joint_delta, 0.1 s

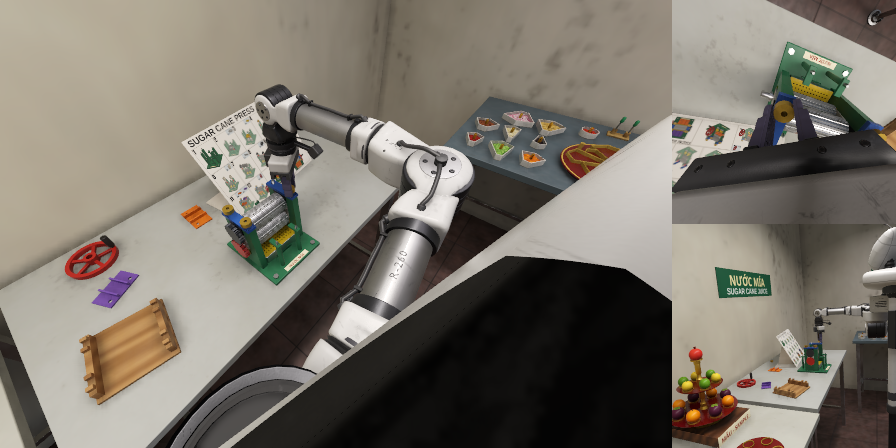R joints 70 101 -90 89 101 -90 148, 744 -241 207, 0 0 -100, -77 64 0, 26. Torso joints 677. Base. Head -34 49. Camera 234 -44 666, 55 -37 -75, -56 -83 0

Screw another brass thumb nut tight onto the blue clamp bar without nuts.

R498499499497499501500515 B500500500
